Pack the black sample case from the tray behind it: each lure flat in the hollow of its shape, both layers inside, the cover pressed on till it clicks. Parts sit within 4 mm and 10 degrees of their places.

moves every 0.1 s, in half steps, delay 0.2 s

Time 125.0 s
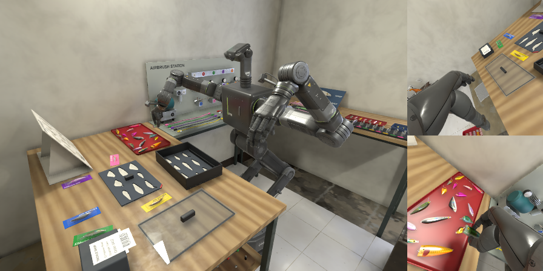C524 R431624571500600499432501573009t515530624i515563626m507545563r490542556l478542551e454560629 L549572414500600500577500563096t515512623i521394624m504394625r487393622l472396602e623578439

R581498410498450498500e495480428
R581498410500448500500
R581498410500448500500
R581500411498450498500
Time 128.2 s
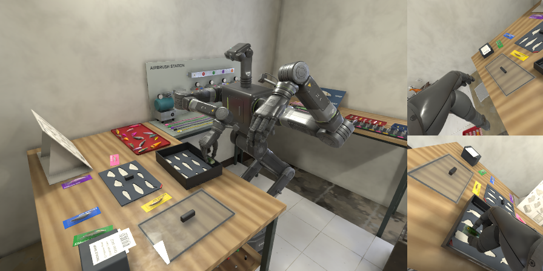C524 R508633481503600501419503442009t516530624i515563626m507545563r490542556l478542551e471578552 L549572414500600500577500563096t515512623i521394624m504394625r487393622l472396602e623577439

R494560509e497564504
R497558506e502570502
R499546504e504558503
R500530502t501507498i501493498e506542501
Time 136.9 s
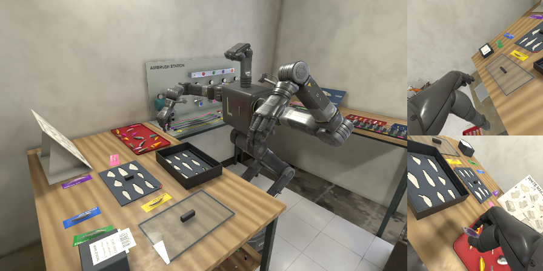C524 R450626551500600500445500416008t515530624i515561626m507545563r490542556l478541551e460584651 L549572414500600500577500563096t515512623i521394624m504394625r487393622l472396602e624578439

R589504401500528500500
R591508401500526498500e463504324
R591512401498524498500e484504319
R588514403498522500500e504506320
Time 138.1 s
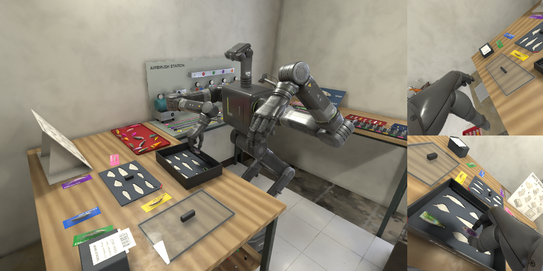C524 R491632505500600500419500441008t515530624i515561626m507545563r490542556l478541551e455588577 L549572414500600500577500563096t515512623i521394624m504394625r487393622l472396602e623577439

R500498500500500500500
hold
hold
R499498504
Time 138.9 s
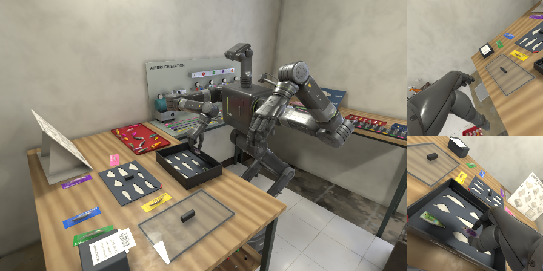C524 R491632505500600500419500441008t515530624i515561626m507545563r490542556l478541551e455588577 L549572414500600500577500563096t515512623i521394624m504394625r487393622l472396602e623577439

hold
hold
R499498504
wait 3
R500524502500502500500
R497548504
R497564504500502500500
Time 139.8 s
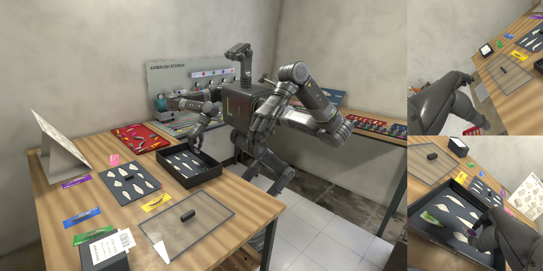C524 R491635505500600500419500442008t515530624i515561626m507545563r490542556l478541551e455588577 L549572414500600500577500563096t515512623i521394624m504394625r487393622l472396602e623577439

R498560502
R500546502e505520497
R502532502t501507498i501493498r500501500
R500516502t500502499i500498499
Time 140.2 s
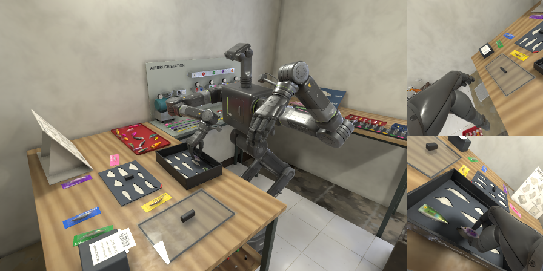C524 R491645505500600500418500442008t515530624i515561626m507545563r490542556l478541551e456595577 L549572414500600500577500563096t515512623i521394624m504394625r487393622l472396602e623578439

R500508502500500500500t500499500i500501500r500499500
Rt500499500i500501500r500499500
R500500502t500498500i500502500
R498498500t500498500i500502500
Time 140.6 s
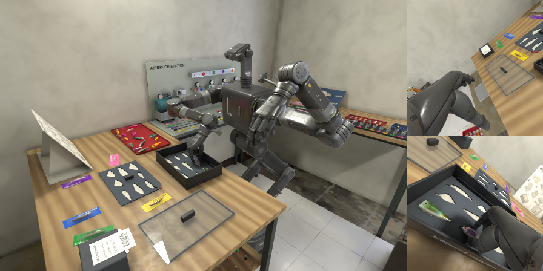C524 R491648505500600500418500442011t515529624i515562626m507545563r490542556l478541551e456596577 L549572414500600500577500563096t515512623i521394624m504394625r487393622l472396602e623578438

R496498499t500497500i499504500m500500501r500500501l500500501
R496498499t500499500m500498504r500500503
Rt500501500m500497506r500499504l501498505
Ri500500499m499499504r500499507l500499503
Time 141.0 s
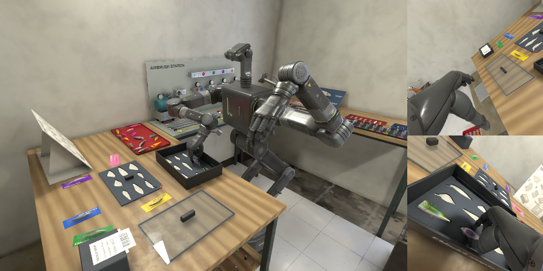C524 R490648505500600500418500442014t515526624i515566626m507545564r490541558l478541552e456596577 L549572414500600500577500563096t515512623i521394624m504394625r487393622l472396602e623578438

Rm499500503l501498504
Rm500500502r500500504l501499503
R500486502m500500502r500500502
R499462504m500500502l500500502
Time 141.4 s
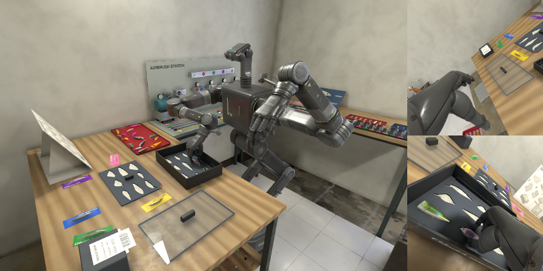C524 R490648505500600500418500442012t515528624i515566625m506543569r490540564l479539557e456596577 L549572414500600500577500563096t515512623i521394624m504394625r487393622l472396602e623578438

R487440516500502500500m500500502r500500501
R467426539500504500500m500500502
R447432567500510500500t500497500i500503500m500500502e471458570
R432450586500516500500m500500502e471466593
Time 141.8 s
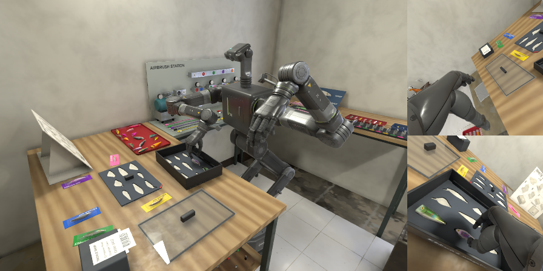C524 R486636510500600500417500444012t515527624i515567625m507543572r490540566l478539559e454591581 L549573414500600500577500563096t515512623i521394624m504394625r487393622l472396602e623578438

R424472597500524500500e475480605
R420486599500528500500m500501502e482492613
R420494599500530500500e492496612
R422498597500530500500e501496611
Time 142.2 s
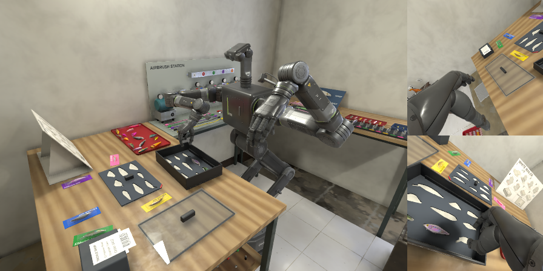C524 R471631528500600499409500458017t515525624i515570625m507543574r490540566l478539559e449587602 L549572414500600500577500563096t515512623i521394624m504394625r487393622l472396602e623578439

R422500599502532500500e507496608
R422500599502534500500e514496605
R422502597500534500500e522498603
R422506597500534500500e529498600
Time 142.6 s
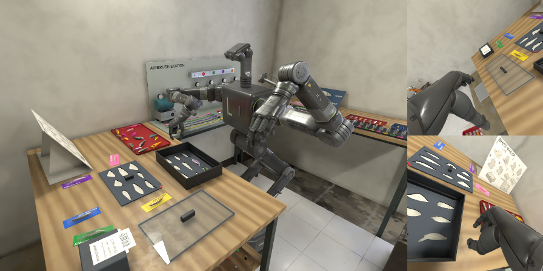C524 R457631546500600500403500477017t515525624i515570625m507544574r490540566l478539559e450586624 L549572414500600500577500563096t515512623i521394624m504394625r487393622l472396602e623578439

R422510597500532500500e534500594
R422514597500532502500e537500589
R422520597500528502500e542498583
R422524595502526500500
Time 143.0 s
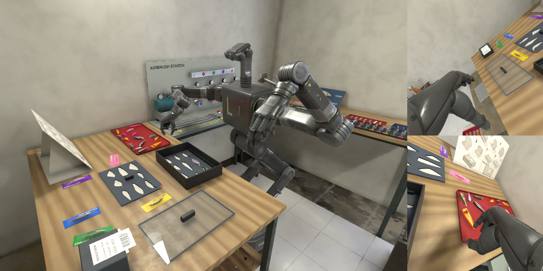C524 R442633565500600499400500499017t515525624i515570625m507544575r490540566l478539559e457586644 L549573414500600500577500563096t515512623i521394624m504394625r487393622l472396602e624578439

R430524586502522500500
R442524570500516500500
R460516548
R480508523
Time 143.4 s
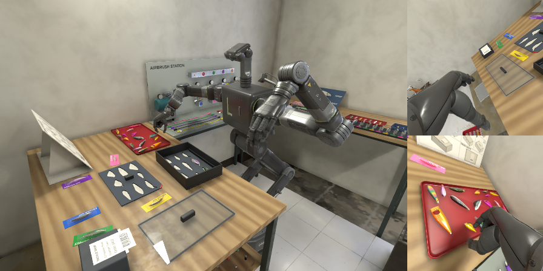C524 R428638582500600500401500515017t515525624i515570625m507544575r490540566l478539559e464586657 L549572414500600500577500563096t515512623i521394624m504394625r487393622l472396602e624578439

R495500507
hold
hold
R500500500500502500500
hold
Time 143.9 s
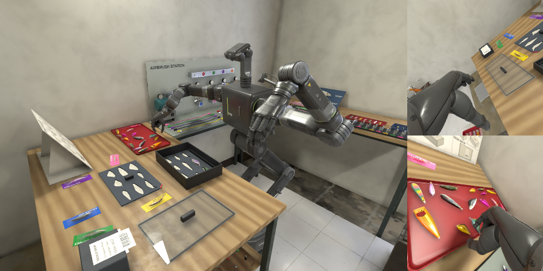C524 R426639585500600500401500516017t515525624i515570625m507544575r490540566l478539559e466586659 L549572414500600500577500563096t515512623i521394624m504394625r487393622l472396602e624578439

R500500500
hold
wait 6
R486512488500498500500
R473526480
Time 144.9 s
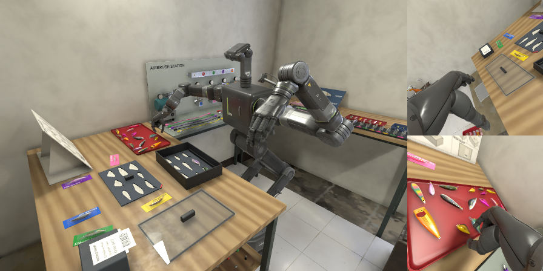C524 R426639585500600500401500516017t515525624i515570625m507544575r490540566l478539559e466586659 L549572414500600500577500563096t515512623i521394624m504394625r487393622l472396602e624578439

R471540479500498500500
R480542487500498500500
R489536492
R496526497t500503500i500498500
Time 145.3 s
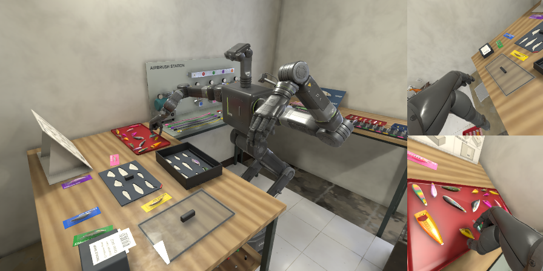C524 R421645581500600500401500515017t515525624i515570625m507544575r490540566l478539559e463589655 L549572414500600500577500563096t515512623i521394624m504394625r487393622l472396602e624578439

R500516500t500505500i500496500
R502508502t500505500i500496500
R500504502t500505500i500496500
Rt500504500i500496500
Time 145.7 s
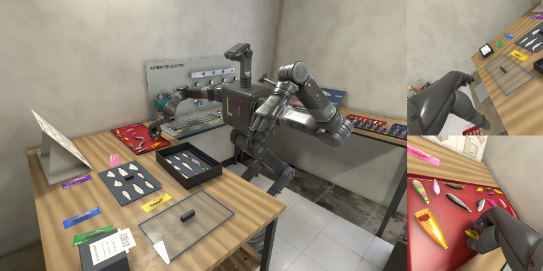C524 R421650581500600500401500515012t515528624i515567625m507544575r490540566l478539559e463590654 L549572414500600500577500563096t515512623i521394624m504394625r487393622l472396602e624578439

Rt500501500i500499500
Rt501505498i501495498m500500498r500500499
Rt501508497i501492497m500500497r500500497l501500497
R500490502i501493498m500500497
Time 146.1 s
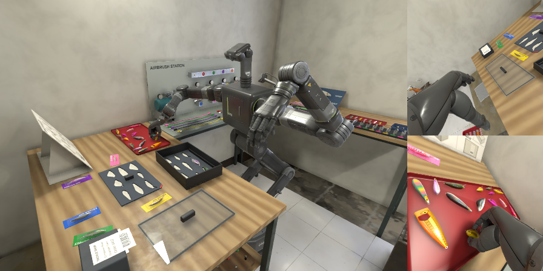C524 R421650581500600500401500515010t515530625i515566626m507544574r490540566l478539559e463590654 L549572414500600500577500563096t515512623i521394624m504394625r487393622l472396602e624578439

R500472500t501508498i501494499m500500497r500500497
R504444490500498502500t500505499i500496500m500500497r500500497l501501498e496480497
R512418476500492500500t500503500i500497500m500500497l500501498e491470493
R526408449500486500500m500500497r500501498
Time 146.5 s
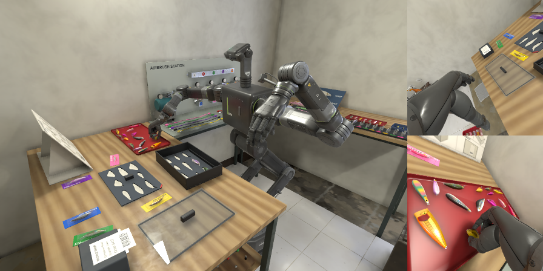C524 R421647581500600500401500515008t515531624i515565625m507544571r490540563l479539556e463589654 L549572414500600500577500563096t515512623i521394624m504394625r487393622l472396602e624578439

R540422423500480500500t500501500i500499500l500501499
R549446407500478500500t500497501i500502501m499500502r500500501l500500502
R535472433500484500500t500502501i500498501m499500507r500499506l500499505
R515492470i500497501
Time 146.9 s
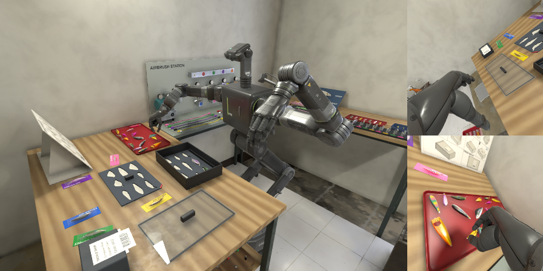C524 R427631569499600500400499504003t515535623i516561625m507544567r490541560l479540554e457584646 L549572414500600500577500563096t515512623i521394624m504394625r487393622l472396602e623578439

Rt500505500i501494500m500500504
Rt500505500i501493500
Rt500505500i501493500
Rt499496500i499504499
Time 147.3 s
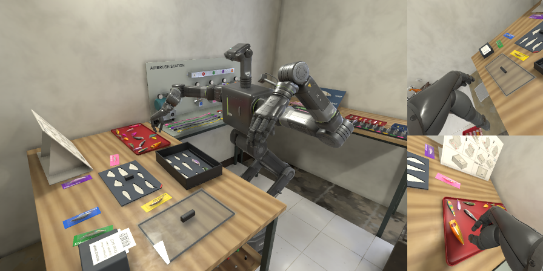C524 R430629563499600500400499499000t515537624i516557626m506544574r490540566l479539559e456584643 L549572414500600500577500563096t515512623i521394624m504394625r487393622l472396602e623578439

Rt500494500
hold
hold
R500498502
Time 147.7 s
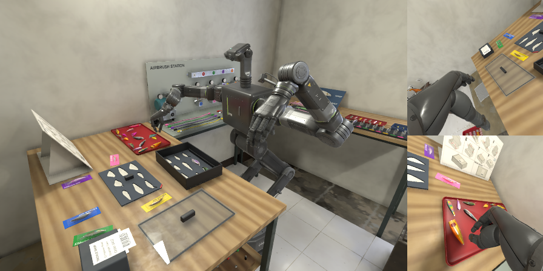C524 R430629563500600500400500499001t515535625i516558625m506544574r490540566l479539559e456585643 L549572414500600500577500563096t515512623i521394624m504394625r487393622l472396602e623578439

hold
hold
R498496514500480500500t500496500i500504500
R496496528500460500500t500491500i500509500
R496494540500442500500
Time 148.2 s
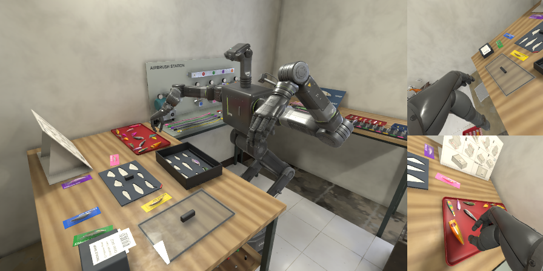C524 R430629563500600500400500495005t515533625i516561625m506544574r490540566l479539559e457584644 L549572414500600500577500563096t515512623i521394624m504394625r487393622l472396602e623578439

R495494542500430500500
R496494540500424500500i499502500
R494496536500422500500
R495498534500424500500
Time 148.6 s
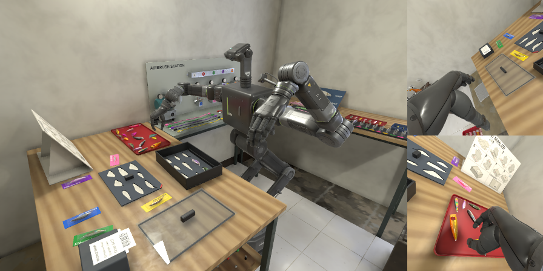C524 R429628572500600500415500447016t515525625i515569625m506544574r490540566l479539559e467584660 L549572414500600500577500563096t515512623i521394624m504394625r487393622l472396602e623578439

R493498531500422500500
R493496529498422500500
R494496527498422500500
R496498528500424500500
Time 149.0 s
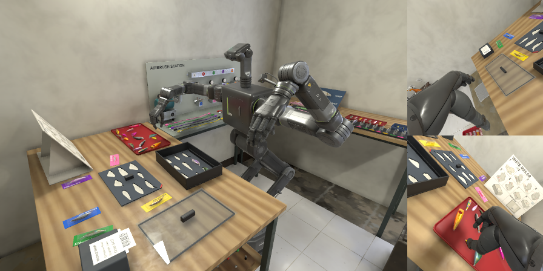C524 R428627577500600500448500414017t515525625i515569625m506544574r490540566l479539559e474583668 L549572414500600500577500563096t515512623i521394624m504394625r487393622l472396602e623578439

R496498528500422500500
R496500526500422500500e482500483
R496500524500422500500e472500471
R496500526500422500500e469502467
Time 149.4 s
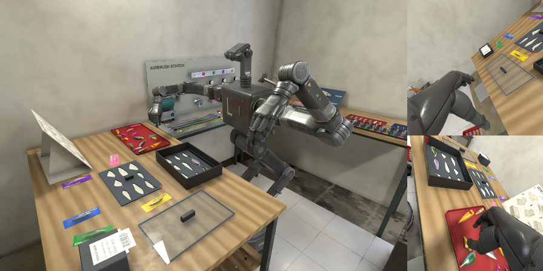C524 R427627582500600500498500400017t515525625i515569625m506544574r490540566l479539559e473584666 L549572414500600500577500563096t515512623i521394624m504394625r487393622l472396602e623578439

R498502526500422500500
R496504526502422500500
R496504524502422500500
R496506524500422500500
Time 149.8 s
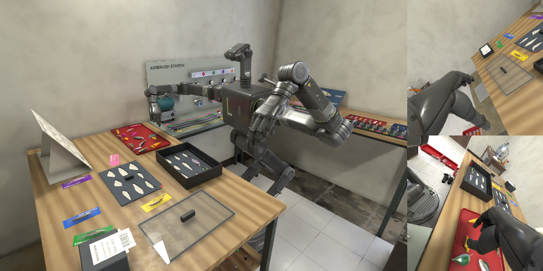C524 R427628588500600500549500413017t515525625i515569625m506544574r490540566l479539559e466584659 L549572414500600500577500563096t515512623i521394624m504394625r487393622l472396602e623578439

R496508526500422500500
R496512526502424500500e471500453
R496512526502424500500e475496456
R496512524502422500500e480496460
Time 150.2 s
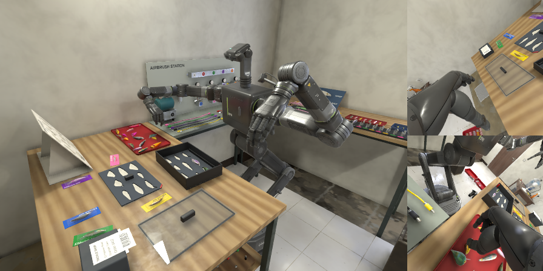C524 R426629592500600500587500450017t515525625i515569625m506544574r490540566l479539559e460586650 L549572414500600500577500563096t515512623i521394624m504394625r487393622l472396602e623578439

R498516526502422500500e481490465
R496518526500424500500e484470471
R496518526500424500500e488458476
R498520528500424500500e491458480
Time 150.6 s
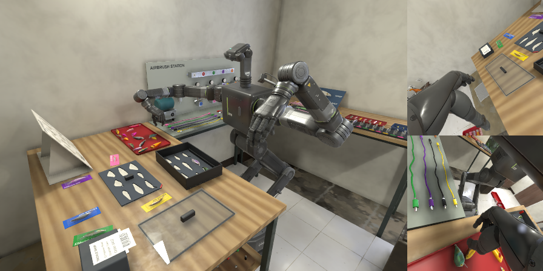C524 R425633598500600500600500507017t515525625i515569625m506544574r490540566l479539559e456583643 L549572414500600500577500563096t515512623i521394624m504394625r487393622l472396602e623578439

R498524528500426500500e496468487
R498526526500436500500e499478494
R497522522500450500500
R498512514500470500500
